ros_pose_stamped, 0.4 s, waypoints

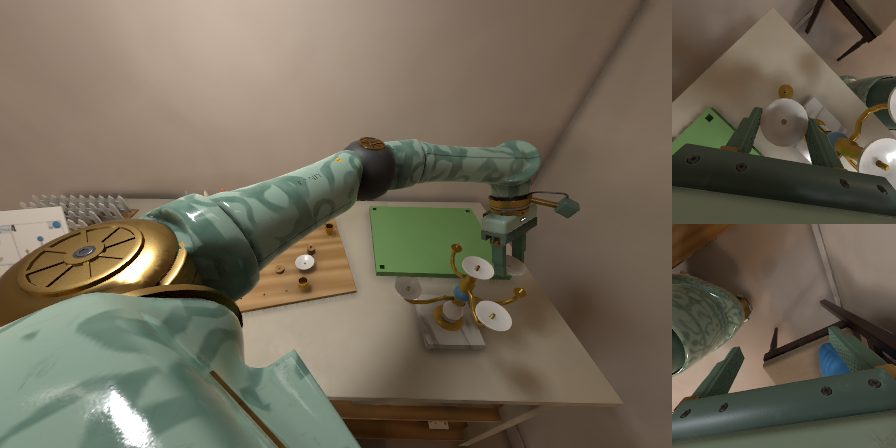R 304 -399 771, 0 0 -100, 58 -82 0, 110. L 616 86 983, -7 -42 -90, -99 16 0, 55. Base. Head 50 41. Camera 118 64 1389, 48 58 -66, 77 -64 0
right_pose: {position: {x: 0.3040, y: -0.3993, z: 0.7714}, orientation: {x: 0.953, y: 0.304, z: 0.001, w: 0.000}}
right_gripper: {position: 0.1100}
left_pose: {position: {x: 0.6162, y: 0.0859, z: 0.9829}, orientation: {x: 0.634, y: -0.741, z: 0.142, w: 0.169}}
left_gripper: {position: 0.0552}
base: {forward: 0.0000, left: 0.0000, turn_left: 0.000}
head: {pan: 0.874, tilt: 0.717}

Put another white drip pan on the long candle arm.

right_pose: {position: {x: 0.3039, y: -0.3990, z: 0.7719}, orientation: {x: 0.954, y: 0.300, z: 0.002, w: 0.002}}
left_pose: {position: {x: 0.6161, y: 0.0836, z: 0.9794}, orientation: {x: 0.633, y: -0.742, z: 0.142, w: 0.167}}
left_gripper: {position: 0.0513}
base: {forward: 0.0001, left: 0.0000, turn_left: -0.001}
